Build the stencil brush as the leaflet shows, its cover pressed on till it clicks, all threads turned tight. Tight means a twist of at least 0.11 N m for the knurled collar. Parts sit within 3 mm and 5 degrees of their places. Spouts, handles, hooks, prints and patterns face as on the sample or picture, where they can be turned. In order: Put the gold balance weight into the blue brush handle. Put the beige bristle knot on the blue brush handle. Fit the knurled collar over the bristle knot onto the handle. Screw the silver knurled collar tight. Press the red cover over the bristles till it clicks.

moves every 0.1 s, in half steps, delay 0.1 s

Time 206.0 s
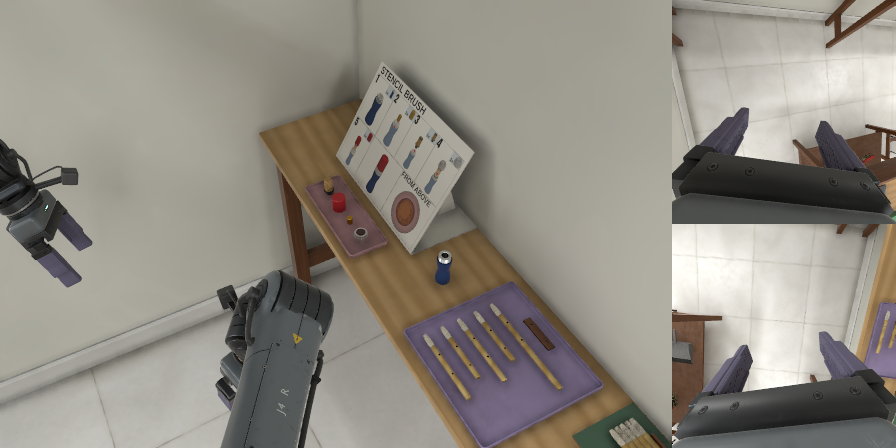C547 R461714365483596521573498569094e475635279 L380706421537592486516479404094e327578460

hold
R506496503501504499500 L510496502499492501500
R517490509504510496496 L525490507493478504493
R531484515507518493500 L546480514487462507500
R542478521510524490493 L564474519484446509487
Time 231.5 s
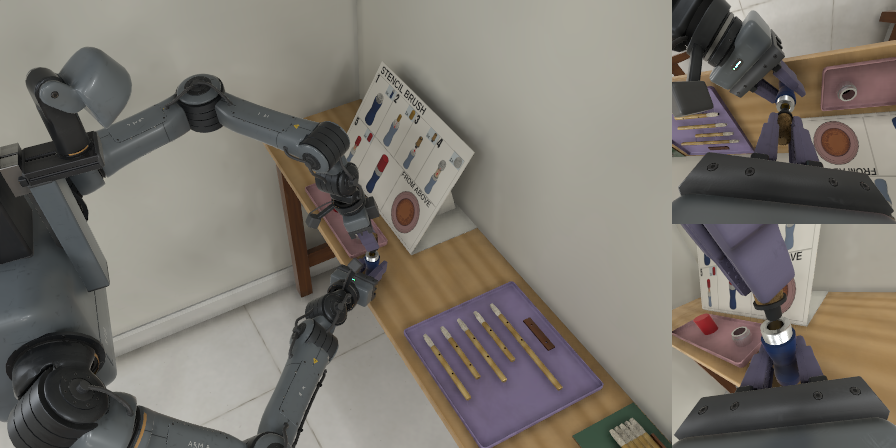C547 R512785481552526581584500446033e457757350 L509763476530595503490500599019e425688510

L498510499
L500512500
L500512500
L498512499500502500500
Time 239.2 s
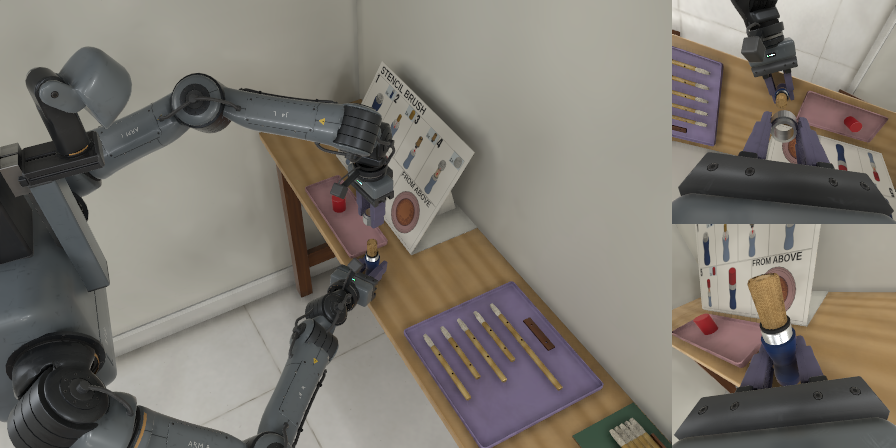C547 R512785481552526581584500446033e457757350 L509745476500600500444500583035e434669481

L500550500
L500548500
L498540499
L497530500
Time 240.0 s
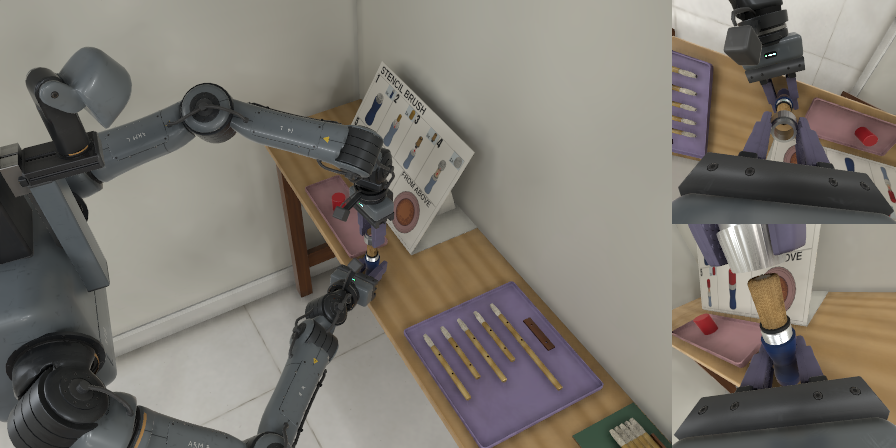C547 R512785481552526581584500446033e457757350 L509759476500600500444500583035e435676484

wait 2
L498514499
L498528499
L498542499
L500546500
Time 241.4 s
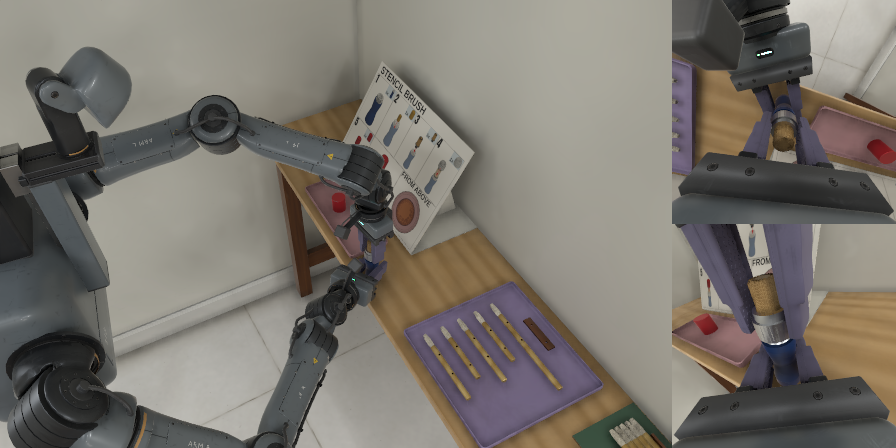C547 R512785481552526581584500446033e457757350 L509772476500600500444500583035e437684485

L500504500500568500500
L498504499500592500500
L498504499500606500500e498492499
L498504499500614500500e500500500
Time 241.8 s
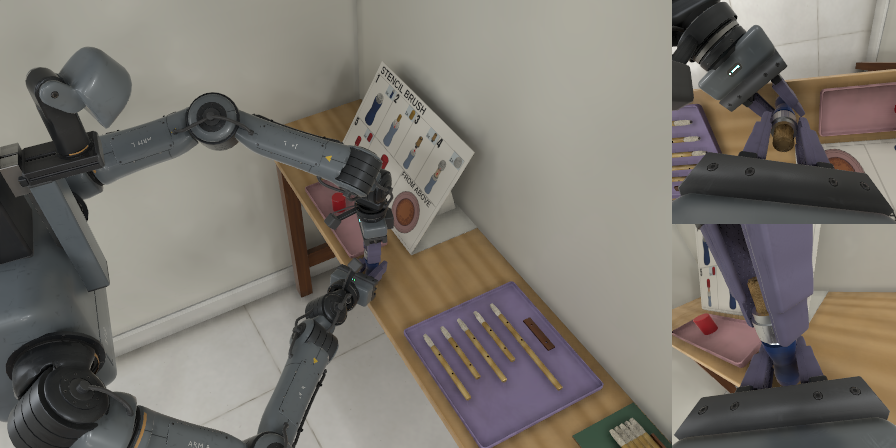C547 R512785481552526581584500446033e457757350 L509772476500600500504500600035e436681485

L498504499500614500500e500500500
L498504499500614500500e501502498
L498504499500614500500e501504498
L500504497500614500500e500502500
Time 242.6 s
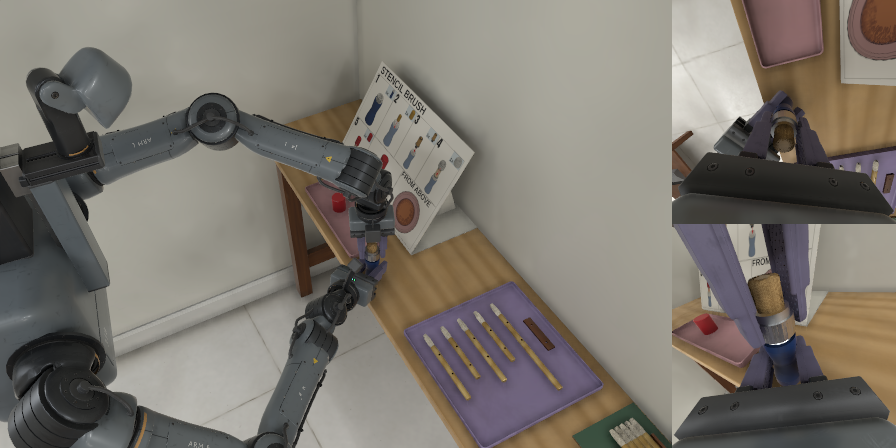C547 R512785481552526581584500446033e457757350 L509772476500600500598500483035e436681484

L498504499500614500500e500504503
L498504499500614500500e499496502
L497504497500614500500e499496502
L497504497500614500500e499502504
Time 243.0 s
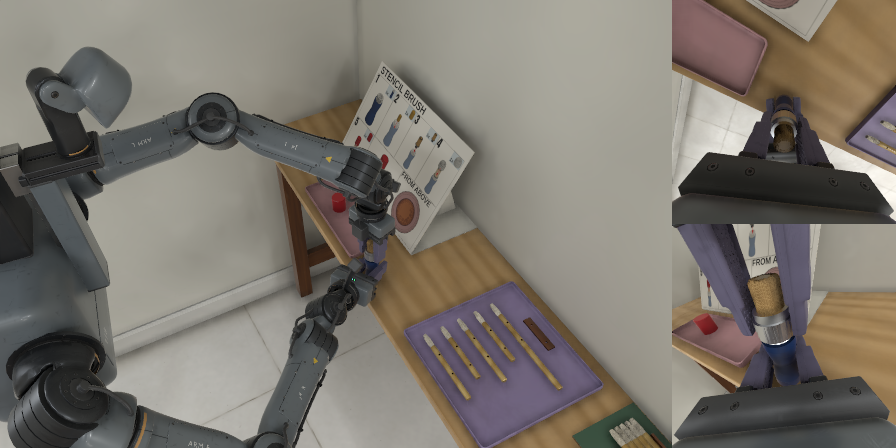C547 R512785481552526581584500446033e457757350 L509772476500600500552500414035e436681484

L498504499500614500500e500504503
L498504499500614500500e501502498
L498504499500614500500e500500500
L497504500500616500500e499502504
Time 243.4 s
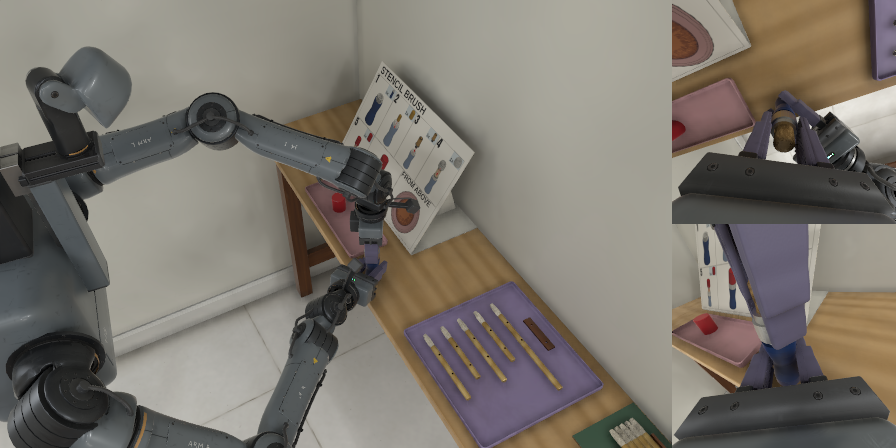C547 R512785481552526581584500446033e457757350 L509772476500600500470500405035e436681484

L497504500500616500500e501502498
L497504500500614500500e501502498
L497504500500608500500e501502498
L497504500500582500500e500504503
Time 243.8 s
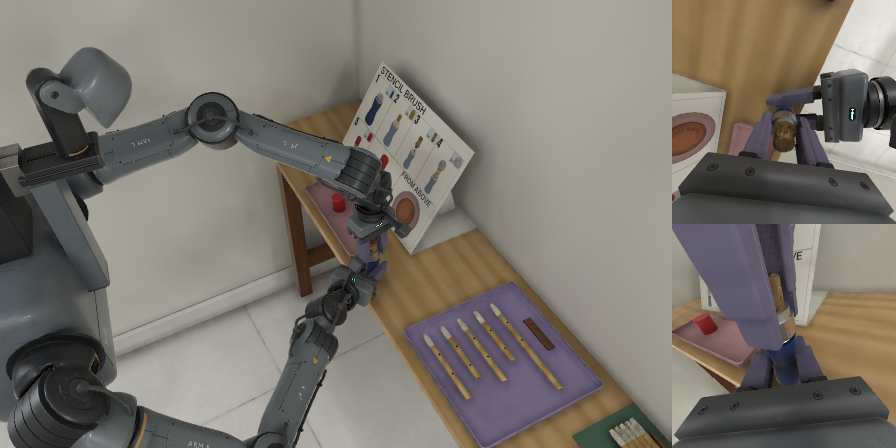C547 R512785481552526581584500446033e457757350 L509772476500600500406500466035e436681485

L497504500500554500500
L497504500500542500500
L497504500500540500500
L498504499500538500500
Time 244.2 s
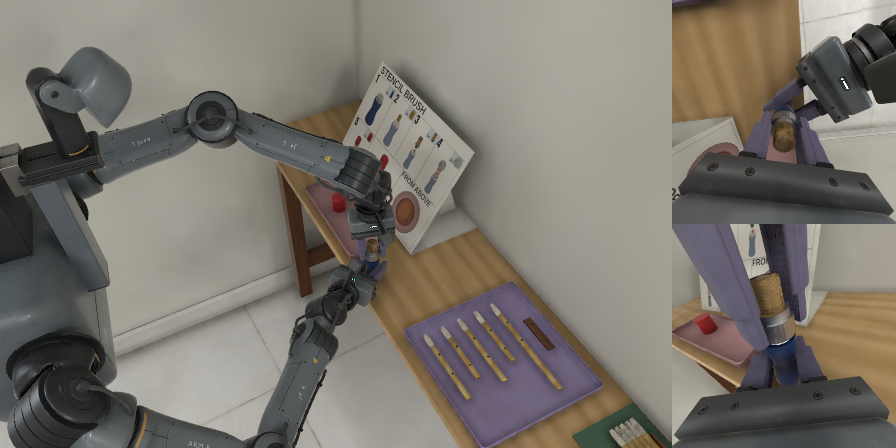C547 R512785481552526581584500446033e457757350 L509772476500600500400500494035e436680485

L498504499502536501500
L498504499500534500500
L497504500500530500500
L497504500500528500500
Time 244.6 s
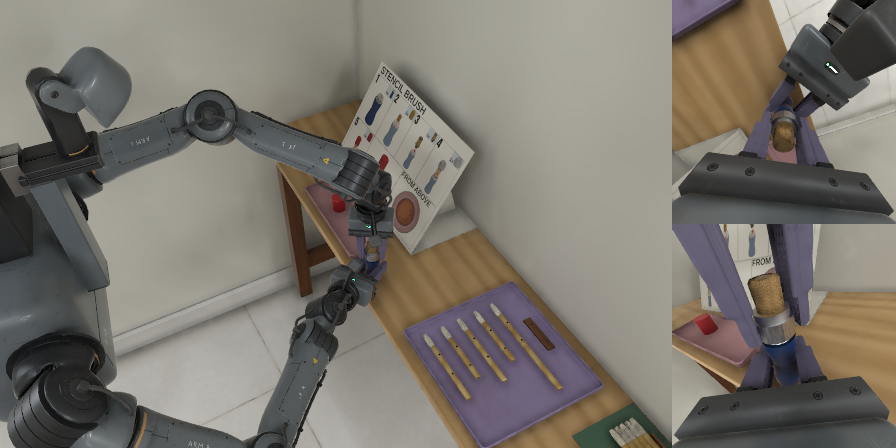C547 R512785481552526581584500446033e457757350 L509772476500600500402500518035e436678484

L498504499500528500500
L498504499500526500500
L500504500500524500510
L500504500500516500500
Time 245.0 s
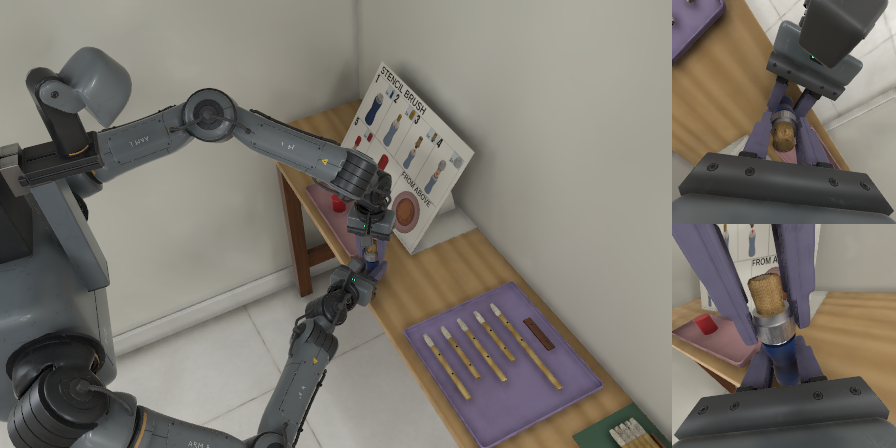C547 R512785481552526581584500446033e457757350 L509772476500600500407500537035e436677483

hold
hold
L498502499
hold
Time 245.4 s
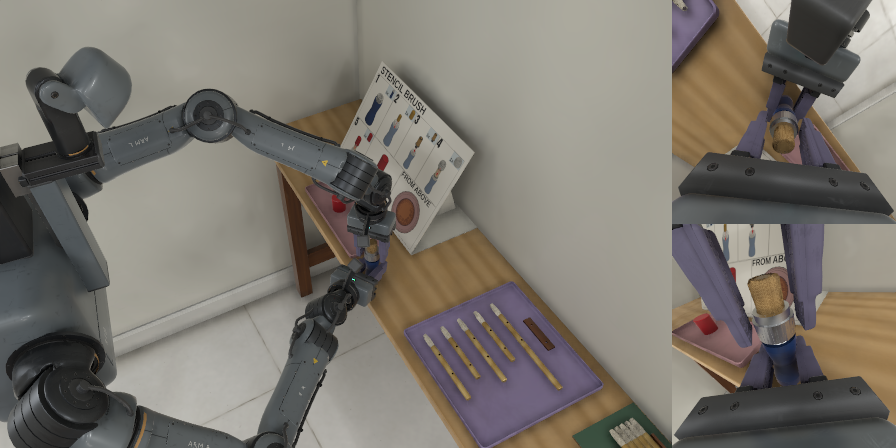C547 R512785481552526581584500446033e457757350 L509773476500600500408500539045e436677483

hold
hold
L500500500500464500500
L500500500500424500500
L499500502500400500500
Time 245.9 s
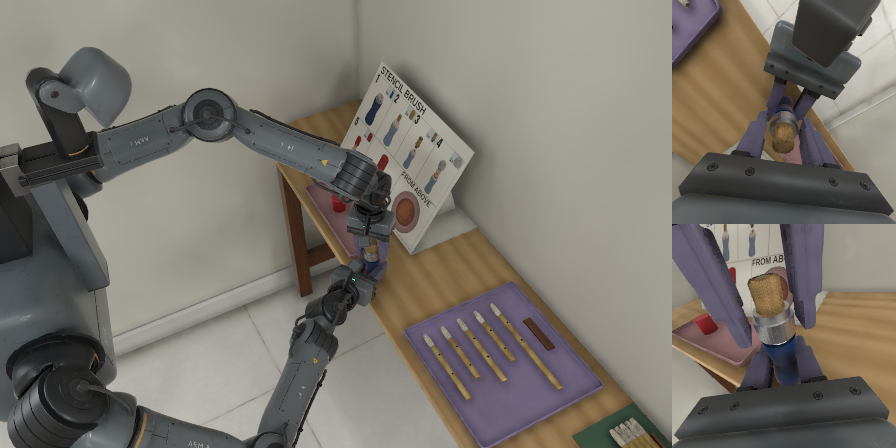C547 R512785481552526581584500446033e457757350 L509773476500600500402500521045e436679484

L500500500500388500500
L500502500499382502500
L498500499499382502500
L498500499500382500500
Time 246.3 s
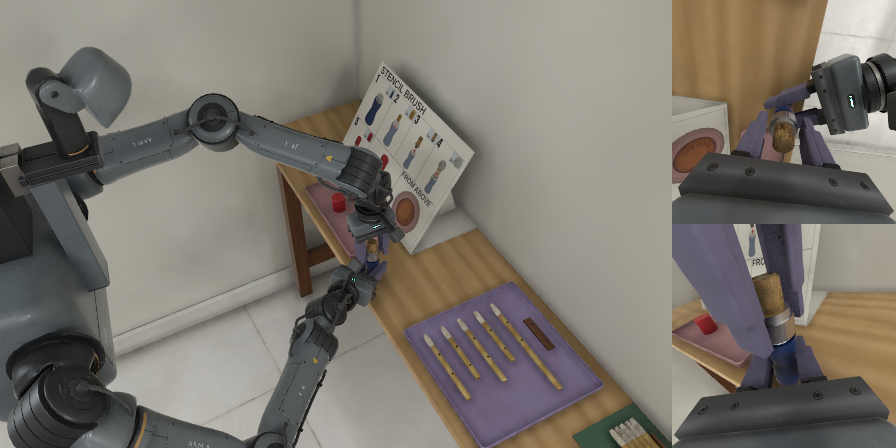C547 R512785481552526581584500446033e457757350 L509773476500600499420500441045e437685485

L500500500502382501500
L499500502500382500500e500506500
L498500499500382500500e499496502
L499500502500382500500e500500500
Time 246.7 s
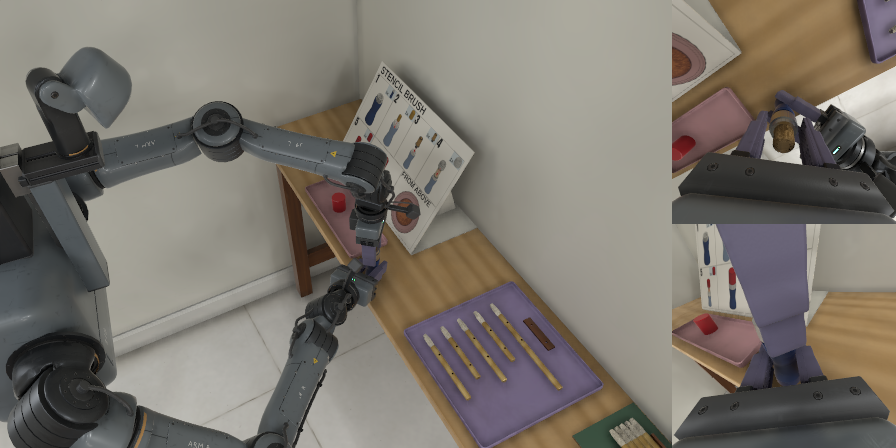C547 R512785481552526581584500446033e457757350 L509773476500600500496500400045e437687486

L501502498500382500500e501502498
L500500500500382500500e500500500
L500498500500382500500e500502500
L500500500500382500500e500498497
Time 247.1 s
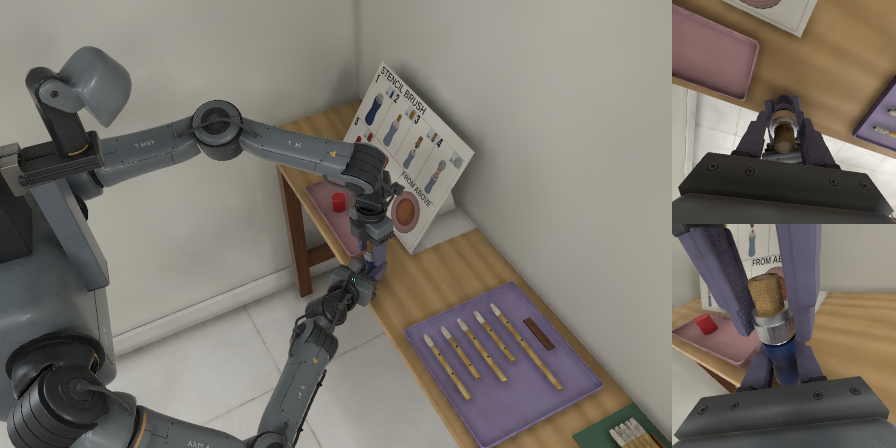C547 R512785481552526581584500446033e457757350 L509773476500600500576500435045e437687485

L498502499500382500500e500498497
L498500499500380500500e500500500
L499500502500380500500e500502500
L500500500500382500500e500500500
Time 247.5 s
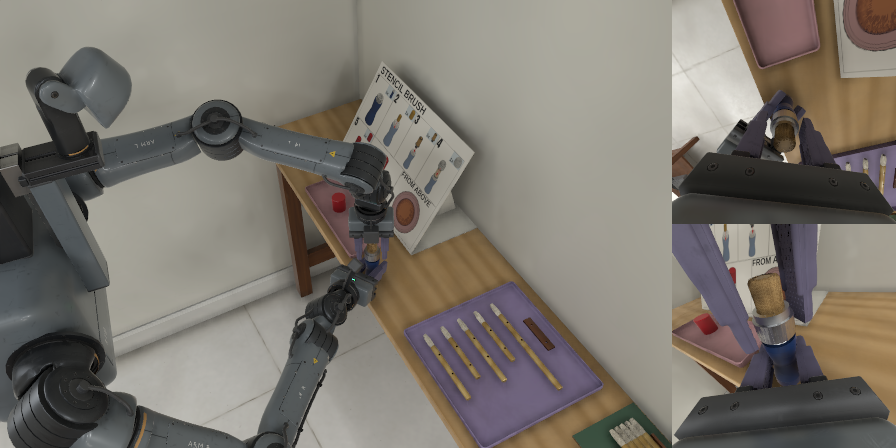C547 R512785481552526581584500446033e457757350 L509773476500600500598500519045e437687485

L500500500500384500500e500496497
L500498500500394500500e500494497
L498500499500412500460e500494497
L498500499500448500460
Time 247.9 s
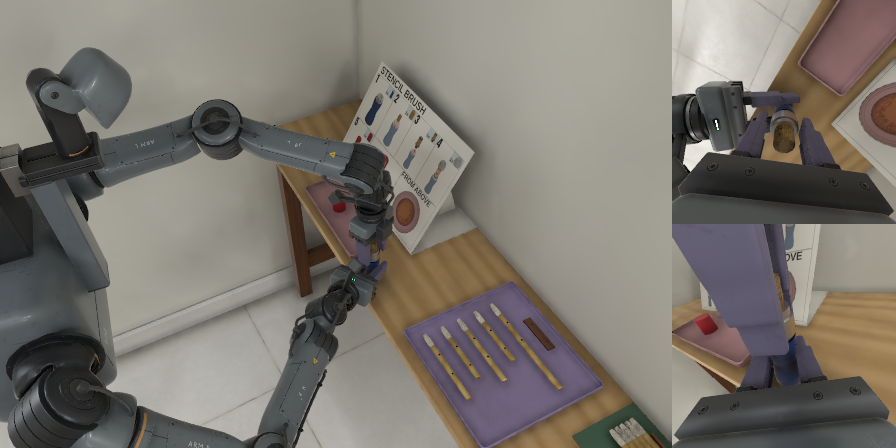C547 R512785481552526581584500446033e457757350 L509772476500600500553500585045e437686485

L498500499500482500460
hold
L500502500500500500460
hold
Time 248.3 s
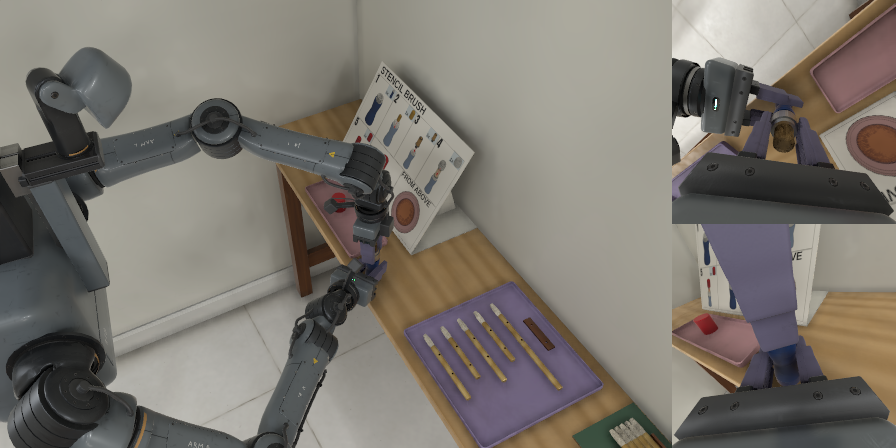C547 R512785481552526581584500446033e457757350 L509772476500600500539500592035e437686485

L498502499500508500500
L498502499500538500500
L500502500500572500500
L500502500500598500500e497476497
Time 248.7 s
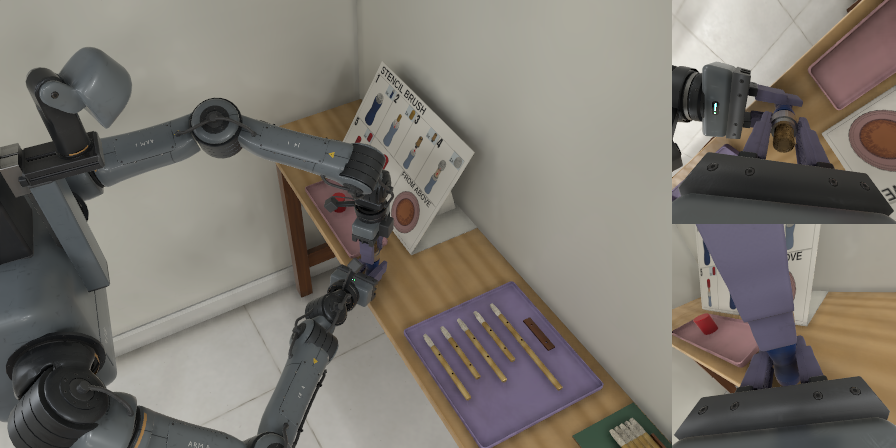C547 R512785481552526581584500446033e457757350 L509772476500600500556500583035e437685485

L498502499500612500500
L498502499500618500500
L498502499500618500500
L498502499500618500500e500494497
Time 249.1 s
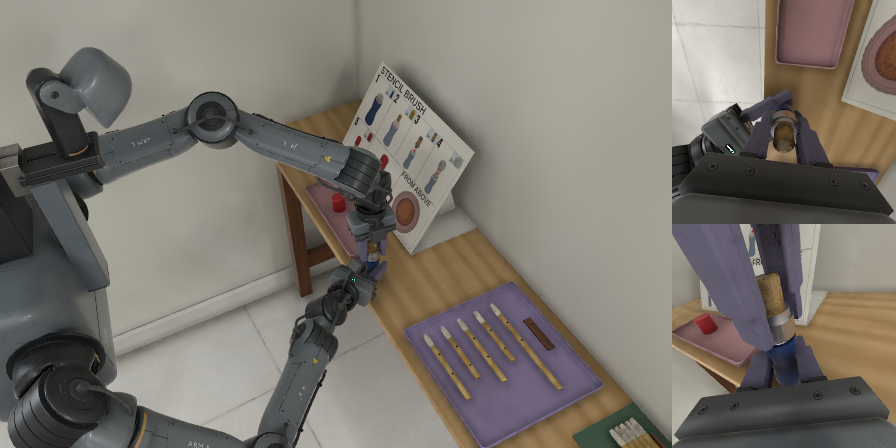C547 R512785481552526581584500446033e457757350 L509772476500600500599500513035e436679484

L498502499500618500500e501502498
L498502499500618500500e501502498
L498502499500618500500e501502498
L498502499500618500500e501502498
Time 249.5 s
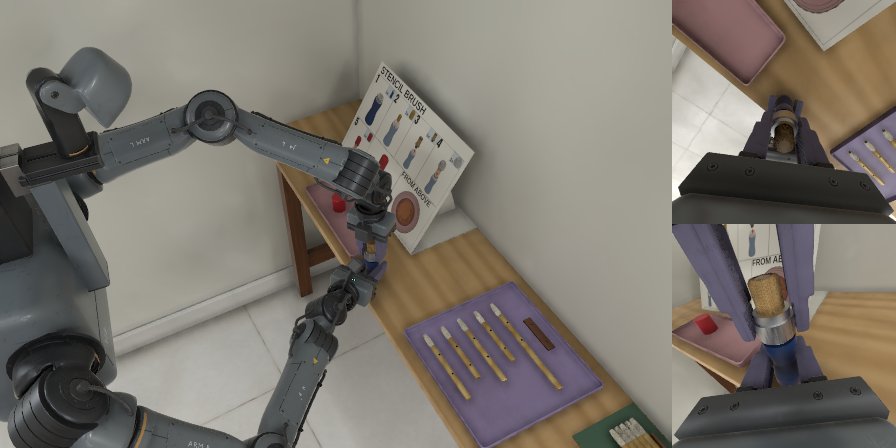C547 R512785481552526581584500446033e457757350 L509772476500600500572500431035e436679484

L498502499500620500500e501502498
L498502499500620500500e500500500
L498502499500618500500e500500500
L498502499500618500500e500500500
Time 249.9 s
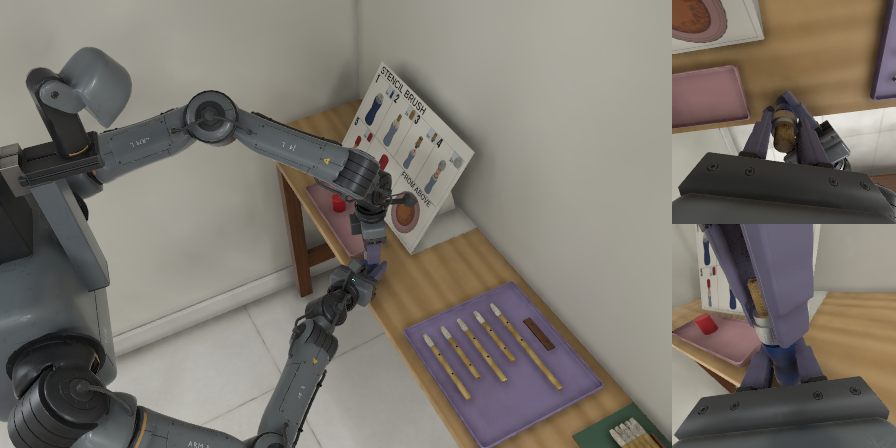C547 R512785481552526581584500446033e457757350 L509772476500600500490500400035e436679484

L498502499500618500500e501502498
L498502499500618500500e500498500
L500502500500618500500e500500500
L500502500500620500500e500500500
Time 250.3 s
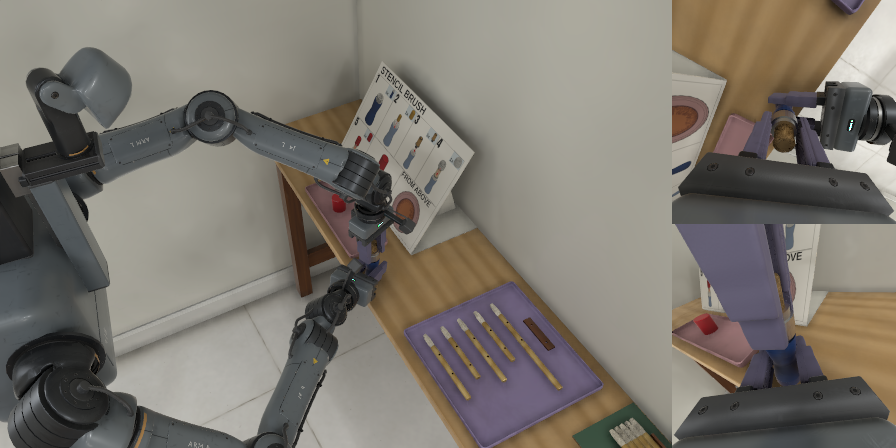C547 R512785481552526581584500446033e457757350 L509773476500600500416500445035e436679484

L500502500500618500500
L498502499500606500500
L498502499500588500510
L498502499500552500500
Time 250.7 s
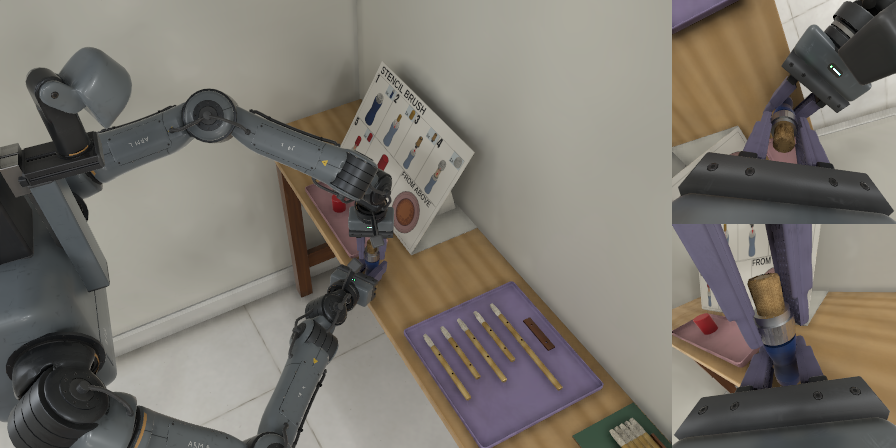C547 R512785481552526581584500446033e457757350 L509773476500600500403500525035e435675482

hold
hold
hold
hold
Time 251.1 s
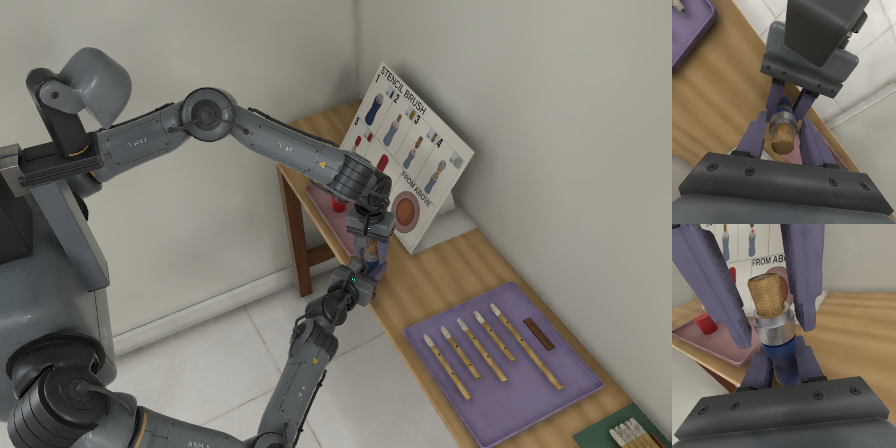C547 R512785481552526581584500446033e457757350 L508773476500600500408500539045e435675482

hold
hold
L502500501500462500500
L502500501500424500500e504526511
L498500499500400500500
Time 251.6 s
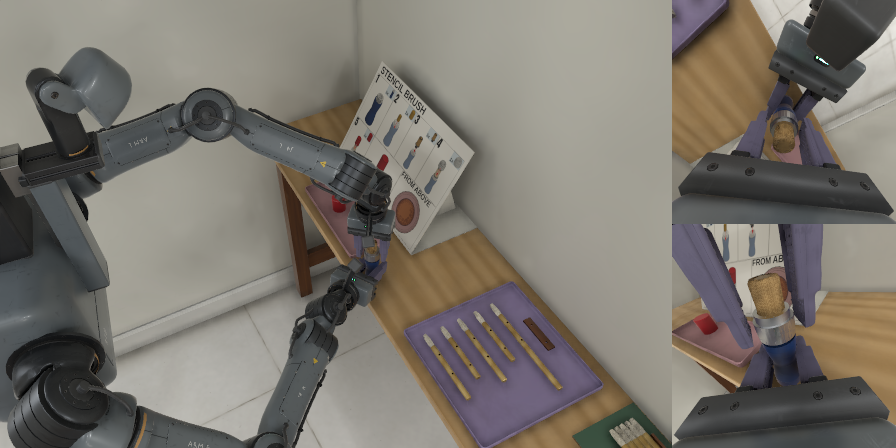C547 R512785481552526581584500446033e457757350 L509773476500600500401500512045e436677483

L498500499500388500500
L500500500500384500500
L500502500500382500500
L500500500500382500500
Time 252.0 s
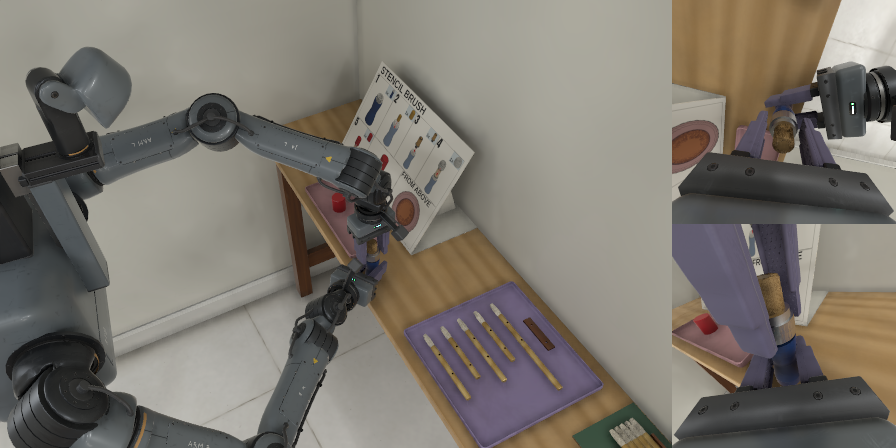C547 R512785481552526581584500446033e457757350 L509773476500600500427500432045e437684485

L500500500500382500500
L499500502500382500500
L499500502500382500500e500508503
L500500500500382500500e500498500
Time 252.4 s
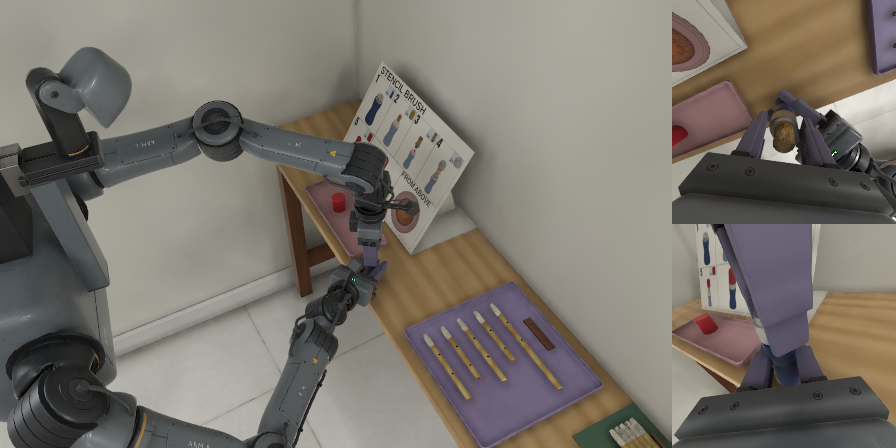C547 R512785481552526581584500446033e457757350 L509773476500600500519500402045e437688486

L500500497500382500500e500492497
L500500500500382500500e500498500
L500500500500382500500e500500500
L500502500500382500500e500500500
